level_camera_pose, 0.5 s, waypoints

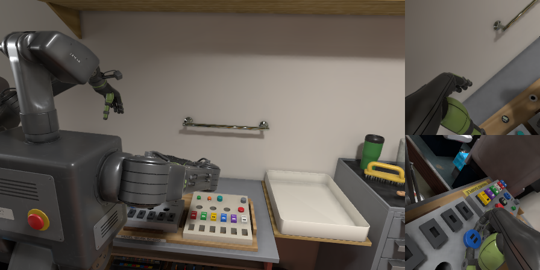R -269 626 912, 0 100 0, -97 0 -24, 18, tips 17 24 106, 17 69 108, 6 45 63, -11 43 56, -22 42 50. L -367 254 1027, 0 100 0, -22 0 -98, 96, tips 15 12 123, 21 -106 124, 4 -106 125, -13 -107 122, -28 -104 102. Base. Camera 681, 1 31 95, 100 -3 0
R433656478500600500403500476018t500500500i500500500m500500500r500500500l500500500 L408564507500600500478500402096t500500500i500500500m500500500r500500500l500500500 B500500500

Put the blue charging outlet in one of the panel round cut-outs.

R433657478500600500403500476003t500502500i501496499l501500500
